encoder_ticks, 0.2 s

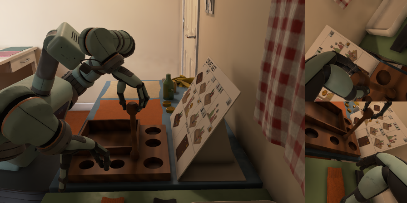R joints 121 123 -71 114 161 -91 -5, 454 -360 140, 0 0 -100, 57 82 0, 81, tips 13 -10 103, 18 89 104, 3 90 105. L joints 150 29 -72 85 126 -117 122, 508 -125 199, 0 0 -100, -99 12 0, 27, tips 13 -18 104, 18 -57 105, 4 -58 105. Torso joints 45. Base. Camera 671 -783 482, -15 92 -37, 99 15 -2
3420,3453,1239,3347,3877,1015,1987,81,13,-10,103,18,89,104,3,90,105,3754,2372,1225,3019,3482,718,3440,27,13,-18,104,18,-57,105,4,-58,105,45,0,0,2048

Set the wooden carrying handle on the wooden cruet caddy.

3419,3453,1239,3347,3876,1015,1987,81,13,-10,103,18,89,104,3,90,105,3711,2388,1275,3042,3443,746,3347,12,14,-37,99,17,-44,101,3,-51,103,45,0,0,2048
